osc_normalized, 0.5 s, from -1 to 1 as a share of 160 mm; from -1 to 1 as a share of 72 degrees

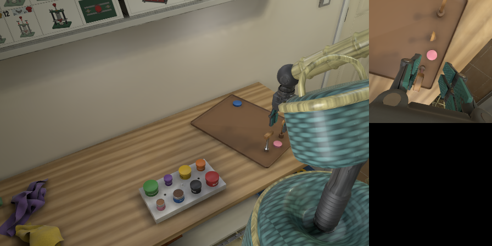R 616 -304 133, 0 1 -100, -89 -46 0, 50. Camera -193 346 949, 75 -21 -63, -32 -94 -7

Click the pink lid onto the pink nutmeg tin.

[0.010, -0.043, -0.472, 0.000, 0.000, -0.010, 0.11]
